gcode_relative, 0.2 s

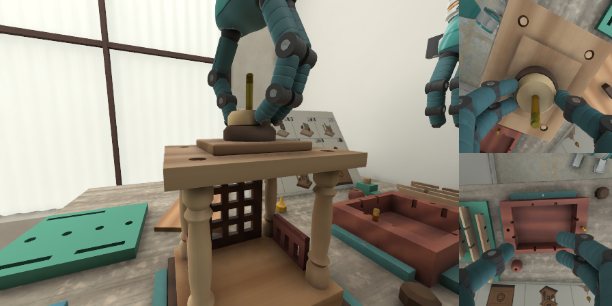R 402 -405 220, 0 -1 -100, -22 98 -1, 45, tips 0 -32 145, 12 30 146, -12 30 146. L 371 -59 220, 0 1 -100, 82 58 0, 37, tips 0 28 145, 12 -26 146, -12 -26 146. Base. Camera 193 -13 199, 98 -14 -14, -14 -99 0

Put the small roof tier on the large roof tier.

T1 G91 G1 X24.3 Y-4.4 Z-17.5 A0.0 B0.0 C0.0 S45.1
T2 G91 G1 X0.0 Y0.0 Z0.0 A0.0 B0.0 C0.3 S35.7
T2 M100 (thumb) 0.0 13.5 3.5
T2 M100 (index) 0.0 -10.1 2.1
T2 M100 (middle) 0.0 -9.4 2.4
